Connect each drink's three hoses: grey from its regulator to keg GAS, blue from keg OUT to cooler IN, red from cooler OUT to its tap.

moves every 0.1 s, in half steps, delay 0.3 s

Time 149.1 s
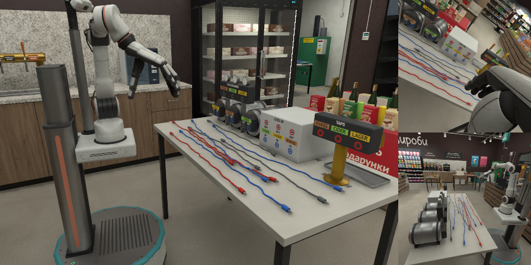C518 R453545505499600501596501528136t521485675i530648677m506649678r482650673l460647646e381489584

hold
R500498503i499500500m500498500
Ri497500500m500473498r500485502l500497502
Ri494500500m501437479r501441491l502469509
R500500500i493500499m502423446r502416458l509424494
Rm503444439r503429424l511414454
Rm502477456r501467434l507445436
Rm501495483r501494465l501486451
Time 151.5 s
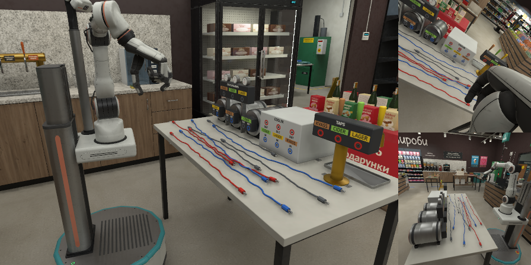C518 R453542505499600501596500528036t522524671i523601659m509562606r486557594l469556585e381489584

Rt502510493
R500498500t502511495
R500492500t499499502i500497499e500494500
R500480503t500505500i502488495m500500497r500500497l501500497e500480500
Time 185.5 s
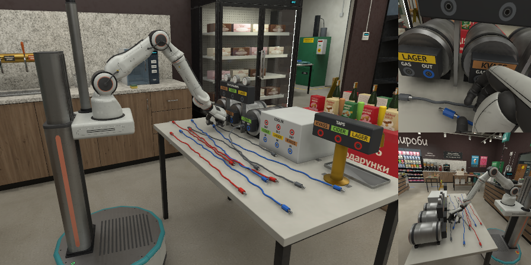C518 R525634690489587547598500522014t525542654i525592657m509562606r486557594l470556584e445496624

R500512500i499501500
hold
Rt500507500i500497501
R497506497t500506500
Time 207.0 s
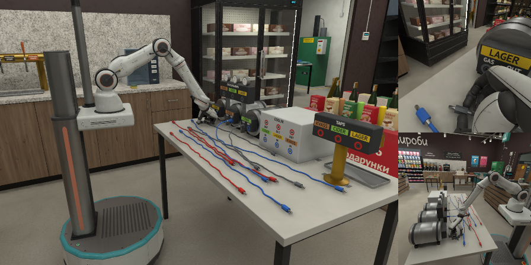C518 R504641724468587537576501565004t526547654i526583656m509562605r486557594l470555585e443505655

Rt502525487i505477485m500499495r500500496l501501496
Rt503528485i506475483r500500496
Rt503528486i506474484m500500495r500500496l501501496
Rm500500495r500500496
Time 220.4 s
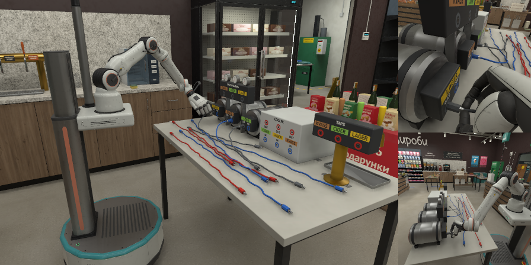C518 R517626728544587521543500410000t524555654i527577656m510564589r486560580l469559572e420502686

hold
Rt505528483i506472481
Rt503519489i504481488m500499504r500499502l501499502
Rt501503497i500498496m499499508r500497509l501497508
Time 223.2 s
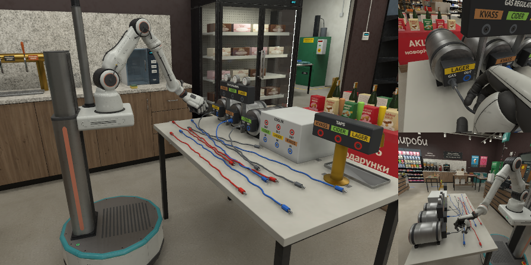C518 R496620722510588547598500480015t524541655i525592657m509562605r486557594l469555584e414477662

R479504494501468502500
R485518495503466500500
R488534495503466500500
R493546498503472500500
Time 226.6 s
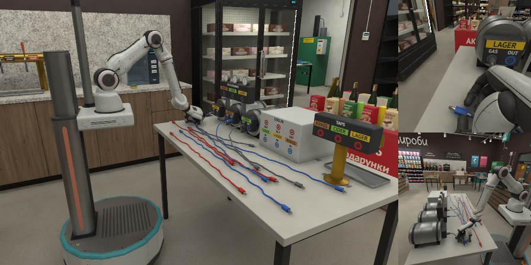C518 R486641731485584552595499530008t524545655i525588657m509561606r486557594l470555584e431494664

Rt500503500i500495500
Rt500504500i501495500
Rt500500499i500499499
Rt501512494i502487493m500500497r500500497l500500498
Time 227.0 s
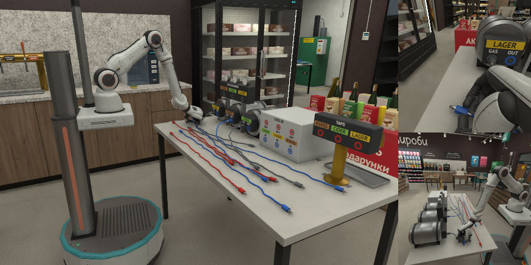C518 R486641731485584552595499530003t524548655i525583657m509561606r486557594l470555584e431494664

Rt503524488i504477486m500499495r500500496l501500496
Rt504530484i506472482r500500496
Rm500500495r500500496l501501496
Ri505473482m501500495r500500496l501501496
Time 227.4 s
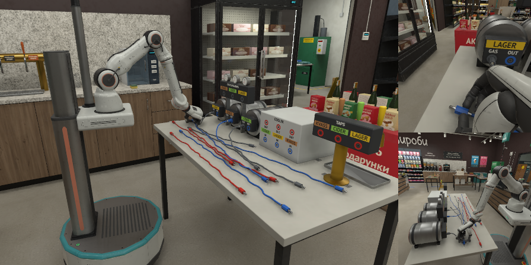C518 R486641731485584552595499530000t524549654i526581656m509561603r485557593l470556582e431494664

Rt506529484r500500496
Rm500500496r501501496l500501497
Rm500500496r501501496l500501497
R490490495502506506500
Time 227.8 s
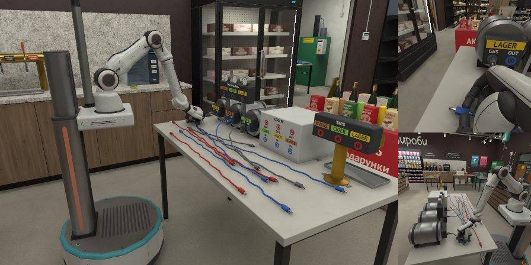C518 R486640732484584552595499531000t522550654i526580656m509561597r485558589l470557578e431494664

R490464495502510506500m500501496r500501496l500501497
R488440489501520507500
R487424482502530509500r499501496l500501498
R479426473501536510500m500502498r500501496l500501498
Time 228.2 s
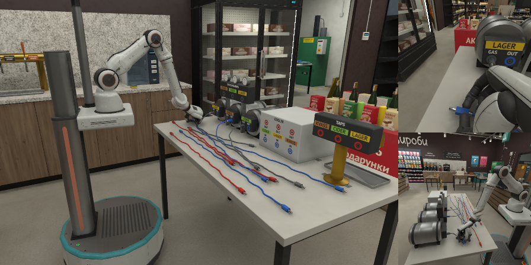C518 R485637731484584553596500528000t522550654i526580656m509561592r486559585l469558575e429491664

R477440467499536511500
R476446466499536511500r500501497
R477448467498536510500
R482456470499536508500
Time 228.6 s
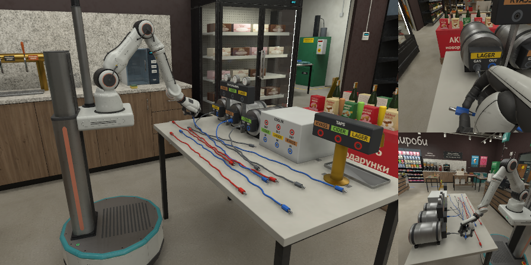C518 R482623727493582556600507503000t522550654i526580656m509564589r486561581l469559572e416477660

R489466475499532508500
R496476477499530508500
R503480479499530508500
R507486481498530507500
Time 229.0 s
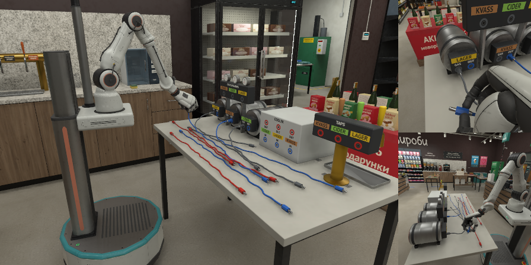C518 R479614721501582557597512480000t522550654i526580656m509564589r486561579l469559572e406470657

R514492483497528508500
R523498483498530510500
R531504484499532508500
R537514484499536508500
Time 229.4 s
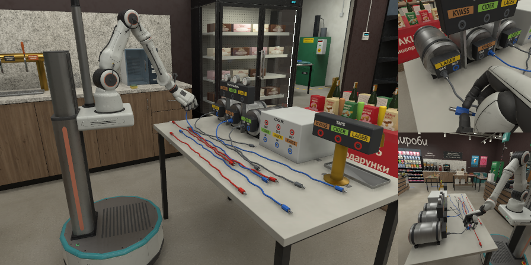C518 R481611717510583555588518456000t522550654i526580656m509564589r486561579l469559572e400467655

R544518486498538510500
R551522488498538510500
R553524488498536510500
R553524488498538510500
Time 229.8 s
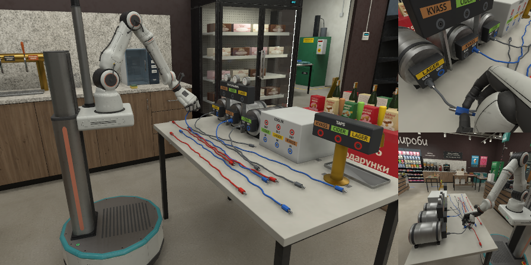C518 R490614714518584551572524435000t522550654i526580656m509564589r486561579l469559572e405471659

R555522490499538508500
R556524491499538508500
R554524496498534507500
R549520508500524506500
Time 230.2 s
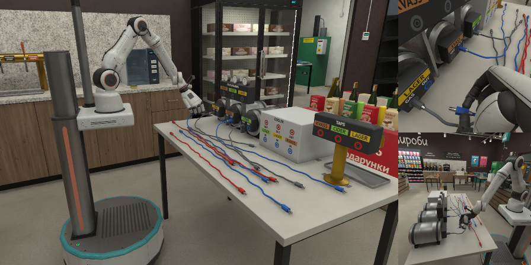C518 R501619712524586545552528419000t522550654i526580656m509564589r486561579l469559572e411476664

R540514513500514503500
R521504506
R504500499500502500500
hold
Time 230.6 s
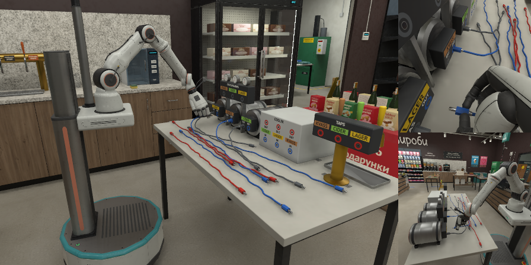C518 R514624712529588539531529410000t522550654i526580656m509564589r486561579l469559572e421488670

R499498498
R504496502
R518496508
R529498515
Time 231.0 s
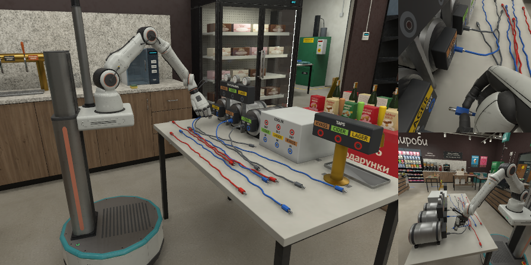C518 R514625713529588538531529409000t522550654i526580656m509564589r486561579l469559572e422489671

R531500515
R526498512
R512496505
R503496500
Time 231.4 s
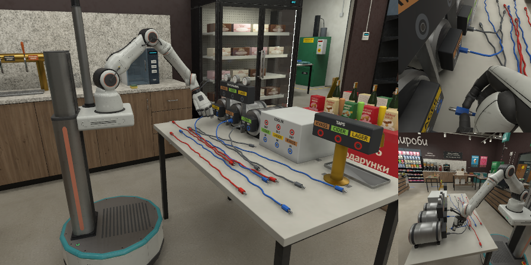C518 R520625716529588538531529409000t522550654i526580656m509564589r486561579l469559572e425492672

R499498498500500497500
hold
hold
hold
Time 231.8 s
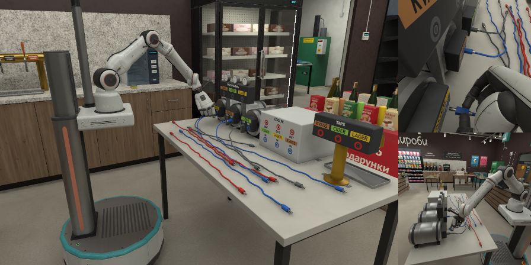C518 R522625717530588538531529409000t522550654i526580656m509564589r486561579l469559572e425494673

hold
R499496496
hold
R497498497
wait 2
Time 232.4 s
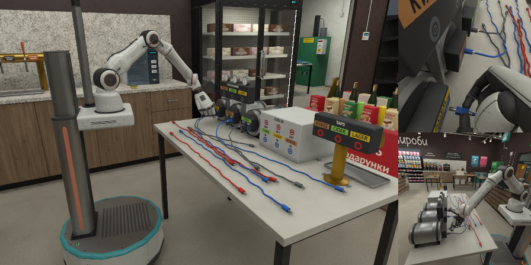C518 R522625716530587538531529409000t522550654i526580656m509564589r486561579l469559572e425493673

R504498499
R508496501500500503500
R507498502
R504498502
R504498502
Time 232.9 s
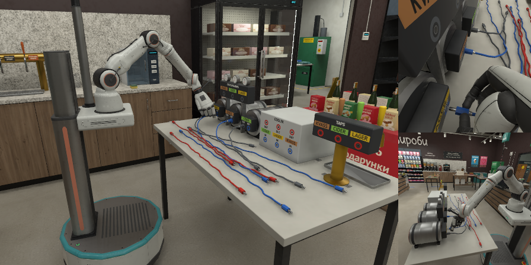C518 R523625717529588538531529409000t522550654i526580656m509564589r486561579l469559572e426494673

R507496502
R510496502
R510496502
R508498503
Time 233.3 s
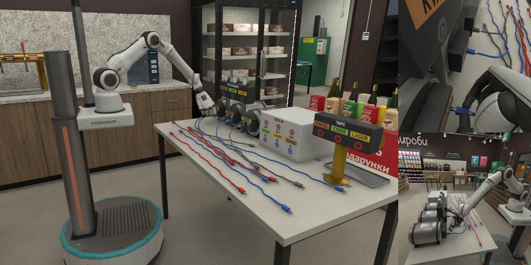C518 R524625717529588538531529409000t522550654i526580656m509564589r486561579l469559572e426495673

hold
hold
hold
hold
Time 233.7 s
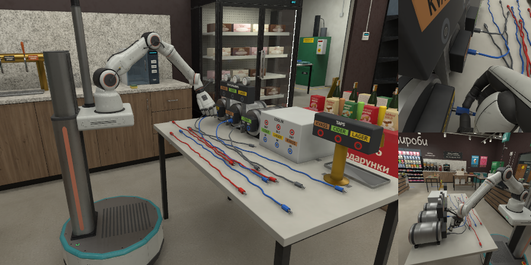C518 R525625718529588538531529409000t522551654i526581656m509564589r486561579l469559572e427496673

R505496503500506500500
R509496508498510501500
R513494510500510503500
R516494513500510503500
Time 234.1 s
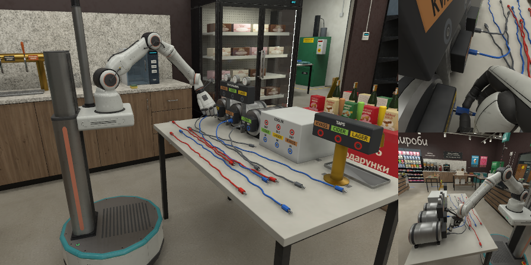C518 R525625718530588537529529409000t521551654i526581656m509564589r486561579l469559572e427497674

R520494514500510503500
R520494514500508503500
hold
hold
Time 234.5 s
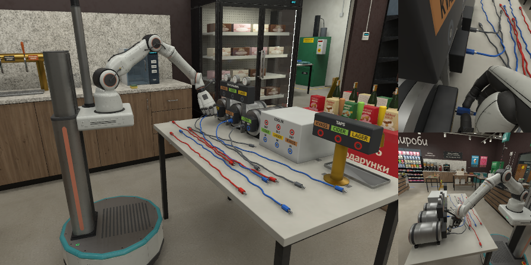C518 R526625719530589534521528406000t519551653i526581656m509564589r486561579l469559572e429501676

R514496507502496499500
R510496505503492497500
R506496500503492497500
R503498497500492497500
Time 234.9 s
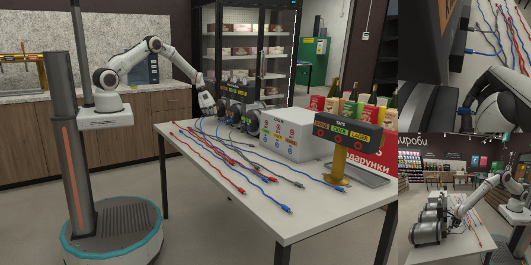C518 R526624719530589534520528406000t519552653i526581656m509564589r486561579l469559572e429501676

hold
R503498500500498500500
hold
hold
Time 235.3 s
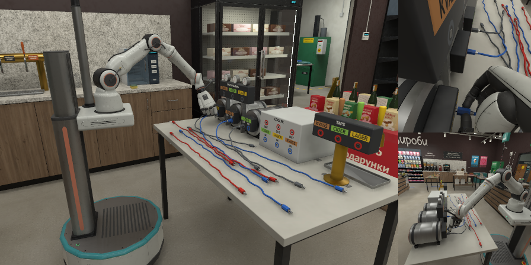C518 R526625719530588536526528408000t520551653i526581656m509564589r486561579l469559572e428499675

R505496503501502502500
R508496506500504503500
R513496510498508501500
R518494511498510501500
R520494514501510502500
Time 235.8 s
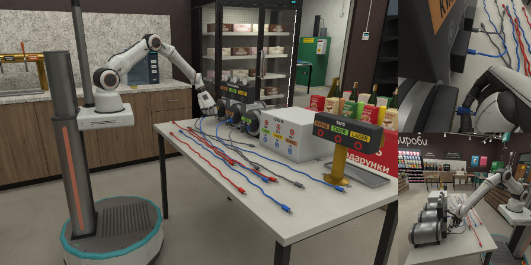C518 R526625719530589536525529407000t519551653i526581656m509564589r486561579l469559572e428499675

R524494516501508502500
hold
hold
R507494505502496499500
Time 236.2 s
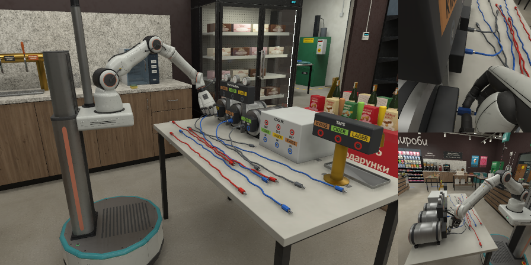C518 R527624719531589532518528406000t518552653i526582656m509564589r486561579l469559572e429503677

R502496499503490497500
R496498495502488496500
R492498494502488496500
R492498494
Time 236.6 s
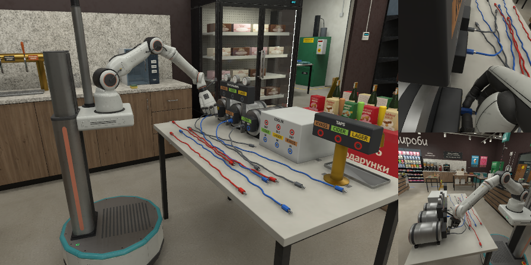C518 R528624720531589533519528406000t518552653i526582657m509564589r486561579l469559572e429501676

hold
hold
R497498497t504515493i503485492
R496494495500498500500t499500500i500499500
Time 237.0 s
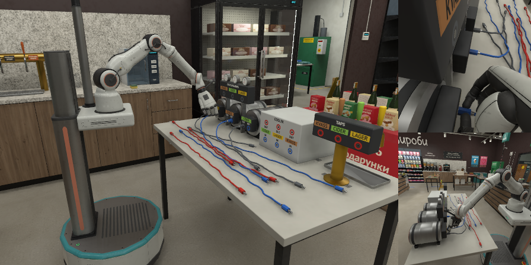C518 R527625720530588537527529408000t521551654i526581657m509564589r486561579l469559572e428499675

R491474487499492498500t500499500i500501500
R485456473500484497500t500498500i500501500
R477454467501476492500t500498500i500501499
R472468464500470487500t501494500i499506499m500499505r500498503l501498503
R468484466498466486500t502491500i498510499m500499508r500496505l501498504
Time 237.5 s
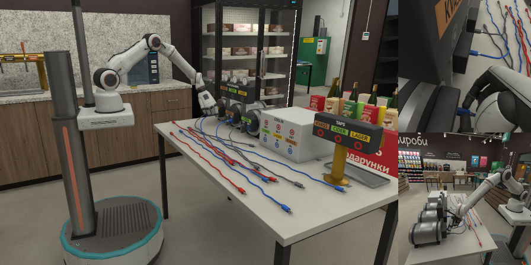C518 R526622718529588537531528409001t520550654i526582657m509564589r486561579l469559572e426493672

R468490469497466484500t503493501m500499508r500497509l501497509
R469494474498470486500m500500509r500499506l500499506
R472494477500474487500m500499508r500500504l500499504
R475496477500476487500t501500500r500500503l501500502
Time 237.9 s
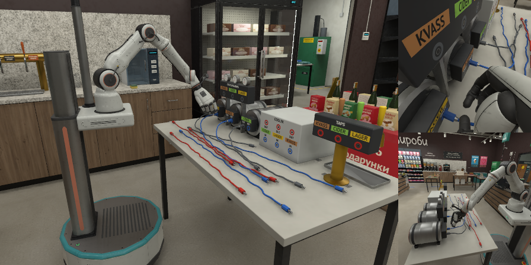C518 R520615711527586543554524419012t522543654i525590656m509563595r486558583l469557575e419482664

R477496480500476487500r500500503l501500502
R479494481499476490500m499500502r500500503l501500502
R479494481499478490500r500500503l500500503
R480494480499478490500
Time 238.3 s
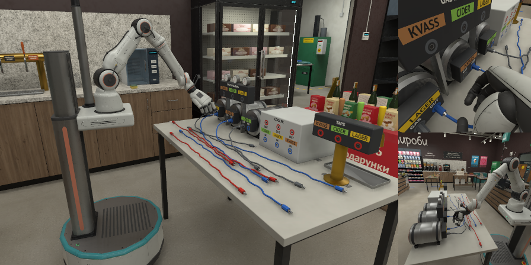C518 R514615707526584548571517432015t524541655i524593656m509562604r486558590l469556581e416477659

R479496481499478490500
R477496480499478490500l501500501
R476494478501474489500i500499500
R476494478500472487500
